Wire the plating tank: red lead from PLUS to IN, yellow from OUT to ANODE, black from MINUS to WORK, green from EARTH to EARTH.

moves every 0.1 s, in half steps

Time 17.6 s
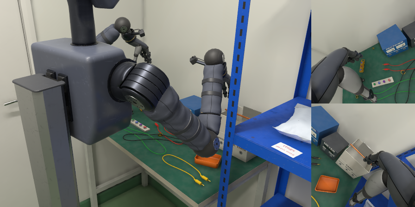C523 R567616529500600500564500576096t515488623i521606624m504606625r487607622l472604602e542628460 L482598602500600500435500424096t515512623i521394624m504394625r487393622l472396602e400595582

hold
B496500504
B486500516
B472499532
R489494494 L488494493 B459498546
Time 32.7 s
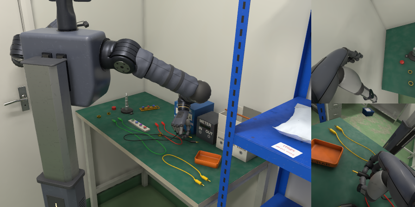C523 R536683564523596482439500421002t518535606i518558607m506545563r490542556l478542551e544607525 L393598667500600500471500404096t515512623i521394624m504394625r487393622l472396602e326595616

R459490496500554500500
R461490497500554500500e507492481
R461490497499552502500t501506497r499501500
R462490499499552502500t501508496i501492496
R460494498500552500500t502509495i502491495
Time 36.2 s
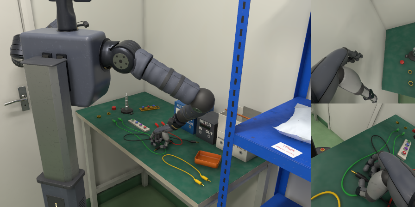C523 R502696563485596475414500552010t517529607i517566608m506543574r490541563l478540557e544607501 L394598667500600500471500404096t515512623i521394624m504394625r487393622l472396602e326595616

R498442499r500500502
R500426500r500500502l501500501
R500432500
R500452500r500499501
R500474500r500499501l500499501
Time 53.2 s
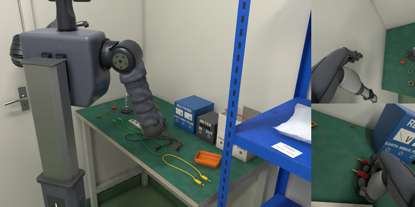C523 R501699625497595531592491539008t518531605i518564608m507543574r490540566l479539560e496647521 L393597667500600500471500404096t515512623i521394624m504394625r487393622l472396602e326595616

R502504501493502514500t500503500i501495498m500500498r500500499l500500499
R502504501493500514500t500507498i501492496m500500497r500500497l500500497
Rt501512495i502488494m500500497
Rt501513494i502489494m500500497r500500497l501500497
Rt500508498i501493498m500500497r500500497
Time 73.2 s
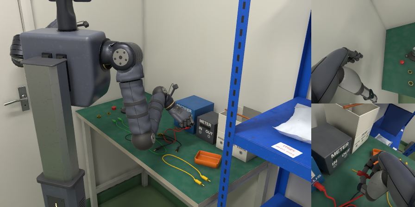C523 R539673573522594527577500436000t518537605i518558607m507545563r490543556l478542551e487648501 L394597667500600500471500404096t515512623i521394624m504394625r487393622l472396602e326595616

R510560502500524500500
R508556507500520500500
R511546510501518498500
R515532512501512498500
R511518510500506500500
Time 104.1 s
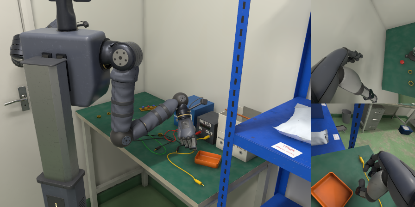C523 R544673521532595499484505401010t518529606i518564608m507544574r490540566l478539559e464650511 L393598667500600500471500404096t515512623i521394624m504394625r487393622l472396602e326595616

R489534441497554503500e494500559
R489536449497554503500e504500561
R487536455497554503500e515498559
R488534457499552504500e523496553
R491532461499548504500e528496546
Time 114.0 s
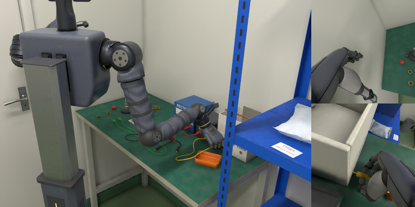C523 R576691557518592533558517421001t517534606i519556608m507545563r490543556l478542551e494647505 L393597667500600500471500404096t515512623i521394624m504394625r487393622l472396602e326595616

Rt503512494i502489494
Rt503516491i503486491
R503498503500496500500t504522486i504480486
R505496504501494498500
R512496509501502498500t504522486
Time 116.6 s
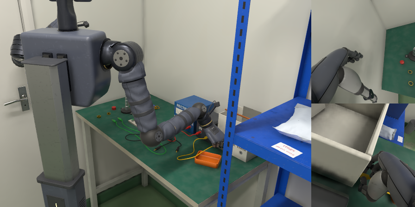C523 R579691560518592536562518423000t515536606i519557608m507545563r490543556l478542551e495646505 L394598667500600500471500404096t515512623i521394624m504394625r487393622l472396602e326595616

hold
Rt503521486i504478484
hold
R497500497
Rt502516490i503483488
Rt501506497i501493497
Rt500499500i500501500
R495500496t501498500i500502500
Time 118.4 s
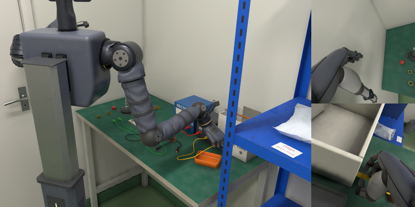C523 R578689559518592535562518423011t517529606i518566608m506543574r490541564l478539558e495646505 L394598667500600500471500404096t515512623i521394624m504394625r487393622l472396602e326595616

R487446489r500499501l501500501e504496482
R470430478496500499500r500499501e492498474
R455420465493500495500e482500466
R450418461493500495500e481498464
R452422463493500495500e484496467
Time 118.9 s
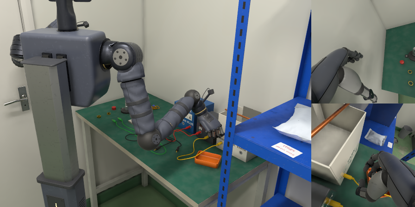C523 R569670552521593531562512422011t517529606i518566608m506543574r490540566l479539559e493646497 L393598667500600500471500404096t515512623i521394624m504394625r487393622l472396602e326595616

R463442472495500496500e489496477
R478466484496500499500e495498485 L500500500
R490484492
hold
hold
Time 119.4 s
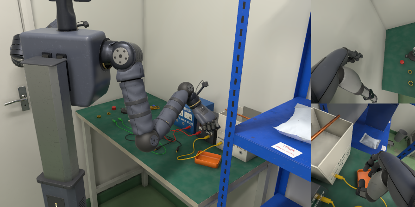C523 R563661547523593529562509422011t517529606i518566608m506543574r490540566l479539559e491645493 L393598667500600500471500404096t515512623i521394624m504394625r487393622l472396602e326595616

hold
R497494503500492500500i500499499
R492488504500484500500t500501500
R483478505498472499500i500499500
R476468508498460499500
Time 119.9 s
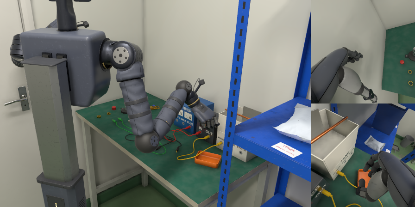C523 R561657548518593531574508433010t517529606i518565608m506543574r490540566l479539559e491644490 L393598667500600500471500404096t515512623i521394624m504394625r487393622l472396602e326595616

R471462509498452499500e508478448
R471460509498448499500e511474445
R471460511500448500500e512474449
R470460513500448500500e512474453
R470466513498448499500e511472457
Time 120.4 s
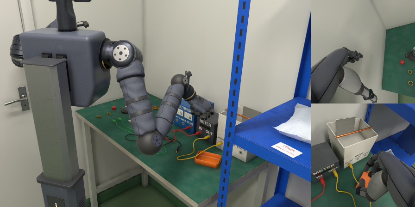C523 R552646551502594535597507476010t517529606i518565608m506543574r490540566l479539559e494637476 L393598667500600500471500404096t515512623i521394624m504394625r487393622l472396602e326595616

R468472512498450499500e509470458
R466480513500450500500e504470459
R462488516501448498500e503470461
R462496516501448498500
R460500516500450500500
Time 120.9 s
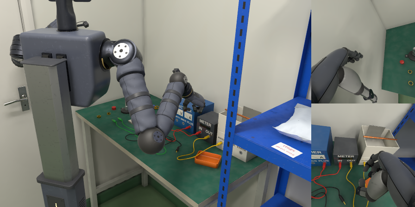C523 R541643555487594531597505525010t517529606i518565608m506543574r490540566l479539559e496629465 L393598667500600500471500404096t515512623i521394624m504394625r487393622l472396602e326595616

R458506517500450500500
R455512518501448498500
R455514520501448498500
R455516520501450498500
R458520517501450498500
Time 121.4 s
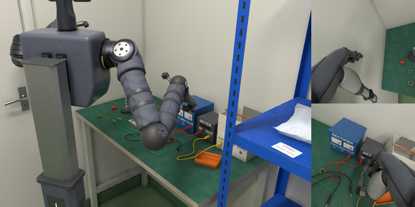C523 R528646560475595521573504568010t517529606i518565608m506543574r490540566l479539559e499622459 L393598667500600500471500404096t515512623i521394624m504394625r487393622l472396602e326595616

R462524516501448498500
R467530514500448500500
R474536512500450500500
R480542510501450498500
R481546510501448498500
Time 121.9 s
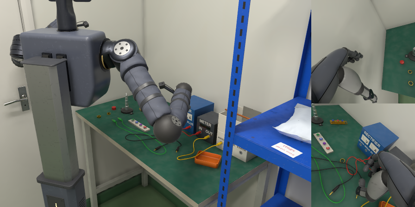C523 R520656563469595507532503595010t517529606i518565608m506543574r490540566l479539559e510614458 L393598667500600500471500404096t515512623i521394624m504394625r487393622l472396602e326595616

R482548508503448499500
R482548508503450499500
R482548508503450499500
R482548508501448498500
R484548509501448498500
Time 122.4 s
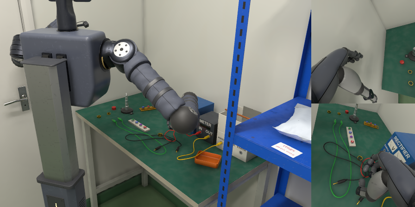C523 R515670565470595493483502599010t517529606i518565608m506543574r490540566l479539559e524610466 L393598667500600500471500404096t515512623i521394624m504394625r487393622l472396602e326595616

R482548508503448499500
R482548508503448499500
R482548508503450499500
R482546508502452501500
R483542507502456501500
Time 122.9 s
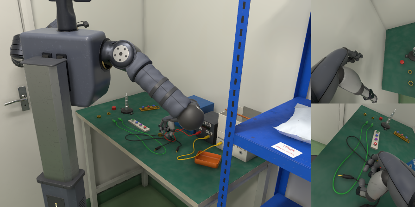C523 R510683567477595482440500580010t517529606i518565608m506543574r490540566l479539559e531615481 L393598667500600500471500404096t515512623i521394624m504394625r487393622l472396602e326595616

R485530505502466501500
R490518503500478500500
R496508501
hold
hold
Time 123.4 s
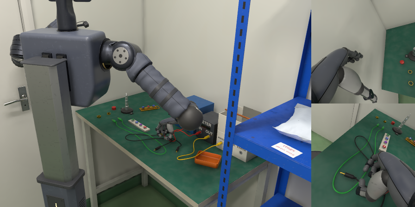C523 R509687567479596479429500571010t517529606i518565608m506543574r490540566l479539559e531618488 L393598667500600500471500404096t515512623i521394624m504394625r487393622l472396602e326595616

hold
R496506494500498500500
R489514490500496500500
R479526482502492501500
R473536475503490499500
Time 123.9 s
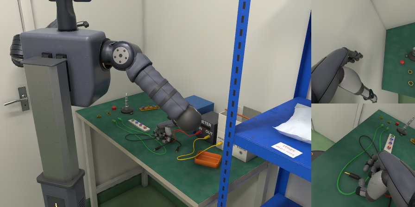C523 R505691564480596479426499567010t517529606i518565608m506543574r490540566l479539559e530619487 L393598667500600500471500404096t515512623i521394624m504394625r487393622l472396602e326595616

R480538480501492498500
R489534490
R495528496
R498522499
R500516500
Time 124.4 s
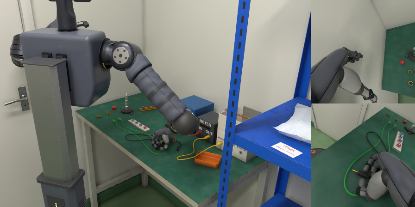C523 R503699562481596478425500566010t517529606i518565608m506543574r490540566l479539559e527623487 L393598667500600500471500404096t515512623i521394624m504394625r487393622l472396602e326595616

R502510501
hold
hold
Rt500500501
hold
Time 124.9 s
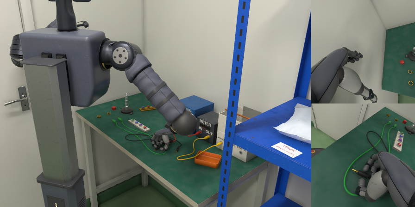C523 R503699562481596479425500566009t518530606i518565608m506543574r490540566l479539559e527623487 L393598667500600500471500404096t515512623i521394624m504394625r487393622l472396602e326595616

hold
Ri499500500
R500502500t499504501i500496501
Ri500495500
Rt500504500
R501502498t500503500i501495500
Ri501495500
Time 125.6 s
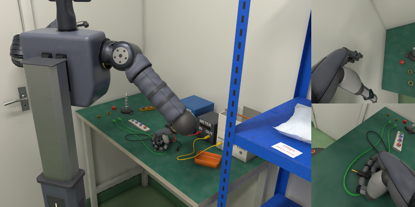C523 R503699562481596478425500566003t518533606i518560608m506543574r490540566l479539559e527623487 L393598667500600500471500404096t515512623i521394624m504394625r487393622l472396602e326595616

Ri501495500
Rt500503497i500496497m500500499r500500499l500500499
Rt501509495i502491494m500500497r500500497l500500498
Rt502514492i503487491l500500497
R500498500t501509496i501492496m501500497r500500497
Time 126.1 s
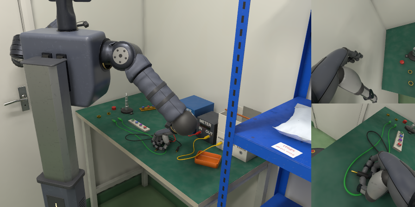C523 R503700562481596478425500566000t518535605i519557607m506543571r490540563l479539557e527623487 L393598667500600500471500404096t515512623i521394624m504394625r487393622l472396602e326595616

R500492500t501504498i501496498m501500497r500500497l501501498
R500486500m500500497r500500497l501501498
R500476500m500500497r500500497l501501498
R500452500m500500497r500500497l500500498
R500430500
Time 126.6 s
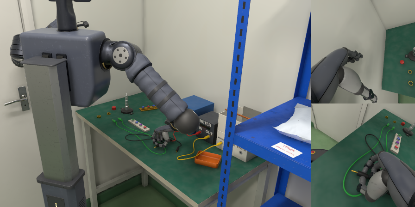C523 R503693562481596479425500566001t518535605i519558607m507543567r490540559l479540554e529620486 L393598667500600500471500404096t515512623i521394624m504394625r487393622l472396602e326595616

R500418500m500500497r500501498l500500498
R500418500m500501498l500501498
R500438500t500506497i501493496m500501498
R500464500t500507496i501492495m500501499r499501499l500501499
R500484500t501506497i501493496m500501499l500501499
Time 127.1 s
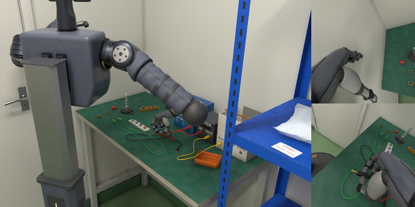C523 R503675562481596479425500566001t518535605i519557607m507544563r490541557l478541551e535611483 L393598667500600500471500404096t515512623i521394624m504394625r487393622l472396602e326595616

Rt501503499i501496498m500501499r500501499
R500500500r500501499
Rr500502499
Rt500506498i501493498
R501498503500504500500
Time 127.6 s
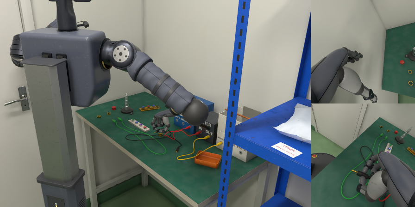C523 R503675562481596478425500566002t518535606i519558607m507545563r490543556l478542551e535610483 L393598667500600500471500404096t515512623i521394624m504394625r487393622l472396602e326595616

R502494505500512500500
R505488510498526499500
R509482516498540499500
R510480520498548499500
R511478523498552499500
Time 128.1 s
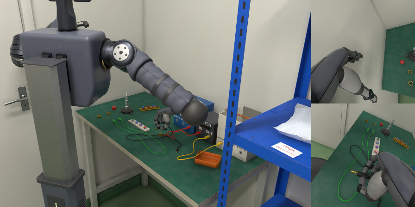C523 R505671566476596483446501584002t518534606i519557608m507545563r490543556l478542551e534609478 L393598667500600500471500404096t515512623i521394624m504394625r487393622l472396602e326595616

R511476523498554499500e478506473
R511478523497554501500
R511480523497554501500
R511482523497554501500
R510484525497554501500
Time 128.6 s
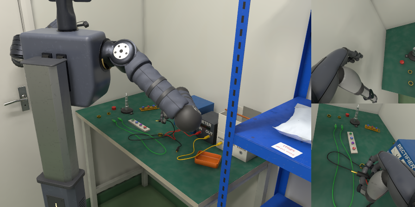C523 R508665573469595495495504600002t518534606i519557608m507545563r490543556l478542551e527612472 L393598667500600500471500404096t515512623i521394624m504394625r487393622l472396602e326595616

R512488526496554501500
R511492527497554501500
R511494527497556501500
R511498529497556501500
R511500529497554501500
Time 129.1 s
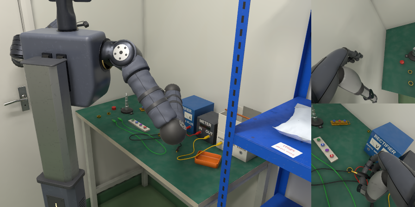C523 R511663581469595509546507589002t518534606i519557608m507545563r490543556l478542551e514627475 L393598667500600500471500404096t515512623i521394624m504394625r487393622l472396602e326595616

R513502530497554503500t502508496i501492495
R513504530499554502500t502507497i501493496
R513506530499554502500
R511506529499554502500
R509508529499554502500
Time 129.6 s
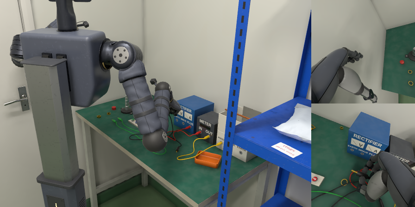C523 R514664590474594523584510554002t518534606i519557608m507545563r490543556l478542551e497642488 L393598667500600500471500404096t515512623i521394624m504394625r487393622l472396602e326595616

R509512527499554502500t501508497i502492496
R509514527499554502500t501510496i502491495
R509518527499552502500t501508496i501492495e468518559
R509522522499552502500t501509495i501490494e498508546
R507526515501554503500t501506497i500493496e509504541
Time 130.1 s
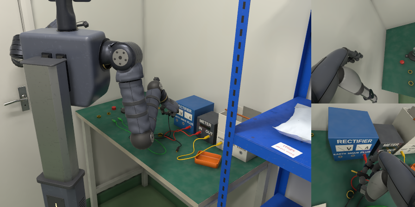C523 R517669597486593533599512506001t518535606i519557608m507545563r490543556l478542551e487648504 L393598667500600500471500404096t515512623i521394624m504394625r487393622l472396602e326595616

R505532510501554503500t501506498e508502537
R504538506501554503500e507500534
R502538505501554503500t501507497e506500536
R502538505503554503500e498502540
R503540503504554501500e478504543
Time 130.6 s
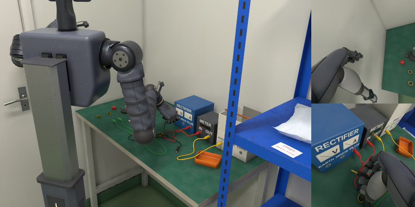C523 R519679600503593538589515456002t518534606i518557608m507545563r490543556l478542551e488649514 L393598667500600500471500404096t515512623i521394624m504394625r487393622l472396602e326595616

R503540503502554501500e462506548
R506536506501550503500e463502550
R509530510501542503500e474498550
R511520510502528501500e487498536
R512508509
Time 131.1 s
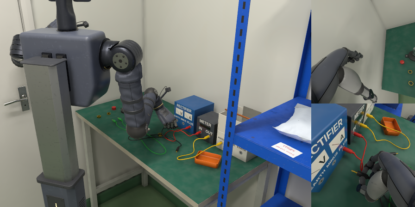C523 R521688602517592535563517424002t518534606i518557608m507545563r490543556l478542551e480649526 L393598667500600500471500404096t515512623i521394624m504394625r487393622l472396602e326595616

R509500505500502500500
hold
hold
hold
R505504504500502500500
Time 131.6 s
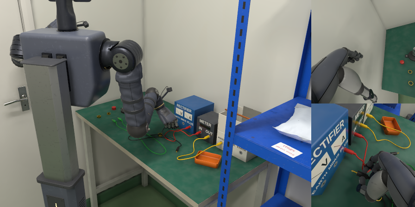C523 R522688603517592535562517424002t518534606i518557608m507545563r490543556l478542551e480649528 L393598667500600500471500404096t515512623i521394624m504394625r487393622l472396602e326595616

R512508509
R520512516500504500500
R527516518499506502500
R527512520
R524508517500502500500
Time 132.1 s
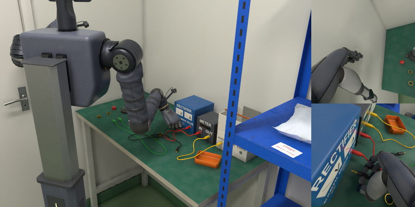C523 R529691607518592534559517421002t518534606i518557608m507545563r490543556l478542551e483648533 L393598667500600500471500404096t515512623i521394624m504394625r487393622l472396602e326595616

R517502512
R510500508
hold
hold
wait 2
R504500499500498500500
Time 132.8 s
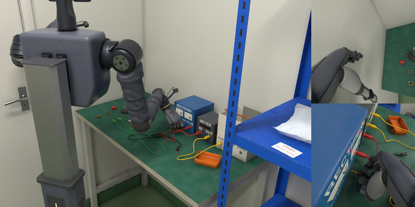C523 R531691609518592534559517421002t518534606i518557608m507545563r490543556l478542551e484647536 L393598667500600500471500404096t515512623i521394624m504394625r487393622l472396602e326595616

R506500500500496500500
R506500502
hold
R505498504
R507498505
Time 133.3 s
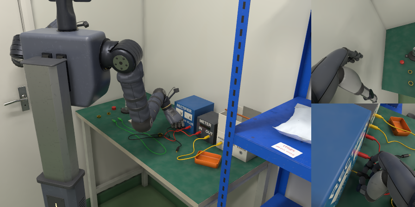C523 R532691610518592534560517422002t519534606i518557608m507545563r490543556l478542551e485647536 L393598667500600500471500404096t515512623i521394624m504394625r487393622l472396602e326595616

R509500505
R508500507
R507498505
hold
R502500501t501509496i502491495
